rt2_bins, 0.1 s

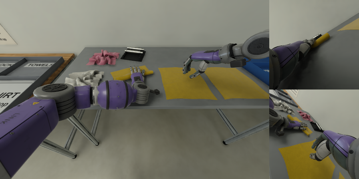R 559 -256 964, 14 10 -99, 81 57 17, 19, tips 15 30 124, 21 64 125, 4 63 125, -13 64 122. L 659 -22 819, 54 3 -84, -83 -15 -54, 29, tips 56 -104 74, 27 -143 97, 4 -153 102, -18 -146 97. Base. Head 0 46. Camera 187 0 1238, 70 0 -72, 0 -100 0

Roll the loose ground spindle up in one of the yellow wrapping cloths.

0 128 128 128 128 128 128 206 128 128 128 128 128 128 128 128 128 128 128 128 128 128 130 128 128 128 175 128 128 128 128 128 128 128 128 128 128 128 128 128 128 128 128 128
